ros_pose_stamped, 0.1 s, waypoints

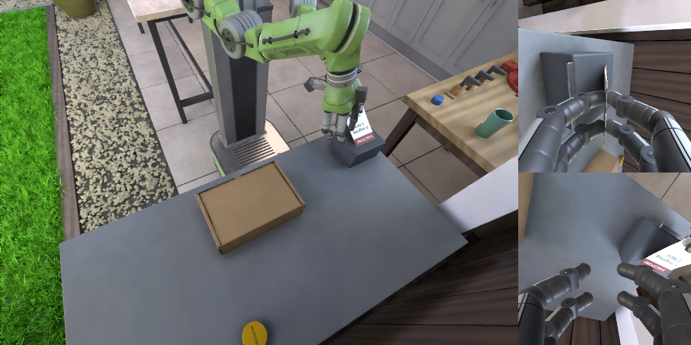R 583 -25 989, 21 20 -96, -49 87 8, 28, tips 19 -22 146, 18 22 147, -18 22 147, -18 -22 146. L 500 112 928, 85 -1 -53, 53 -1 85, 0, tips 18 7 146, 18 -5 145, -18 -5 145, -18 6 146. Base. Camera 852 -419 1449, -46 27 -85, 47 88 2
right_pose: {position: {x: 0.5827, y: -0.0252, z: 0.9893}, orientation: {x: -0.246, y: 0.958, z: 0.074, w: 0.126}}
right_gripper: {position: 0.0277}
right_thumb: {thumb_x: 0.0186, thumb_y: -0.0221, thumb_z: 0.1463}
right_index: {index_x: 0.0184, index_y: 0.0216, index_z: 0.1466}
right_middle: {middle_x: -0.0184, middle_y: 0.0220, middle_z: 0.1466}
right_ring: {ring_x: -0.0184, ring_y: -0.0216, ring_z: 0.1464}
left_pose: {position: {x: 0.4999, y: 0.1123, z: 0.9282}, orientation: {x: 0.623, y: 0.614, z: 0.340, w: 0.345}}
left_gripper: {position: 0.0000}
left_thumb: {thumb_x: 0.0184, thumb_y: 0.0066, thumb_z: 0.1463}
left_index: {index_x: 0.0184, index_y: -0.0050, index_z: 0.1453}
left_middle: {middle_x: -0.0184, middle_y: -0.0054, middle_z: 0.1450}
left_ring: {ring_x: -0.0184, ring_y: 0.0063, ring_z: 0.1463}
base: {forward: 0.0000, left: 0.0000, turn_left: 0.000}

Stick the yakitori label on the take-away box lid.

right_pose: {position: {x: 0.5824, y: -0.0250, z: 0.9894}, orientation: {x: -0.250, y: 0.957, z: 0.071, w: 0.128}}
right_gripper: {position: 0.0266}
right_thumb: {thumb_x: 0.0186, thumb_y: -0.0216, thumb_z: 0.1462}
right_index: {index_x: 0.0184, index_y: 0.0213, index_z: 0.1460}
right_middle: {middle_x: -0.0184, middle_y: 0.0224, middle_z: 0.1467}
right_ring: {ring_x: -0.0184, ring_y: -0.0214, ring_z: 0.1460}
left_pose: {position: {x: 0.5119, y: 0.1111, z: 0.9548}, orientation: {x: 0.623, y: 0.616, z: 0.339, w: 0.343}}
left_thumb: {thumb_x: 0.0189, thumb_y: -0.0011, thumb_z: 0.1426}
left_index: {index_x: 0.0184, index_y: 0.0049, index_z: 0.1405}
left_middle: {middle_x: -0.0184, middle_y: 0.0049, middle_z: 0.1405}
left_ring: {ring_x: -0.0184, ring_y: -0.0060, ring_z: 0.1407}
base: {forward: 0.0001, left: -0.0003, turn_left: 0.000}
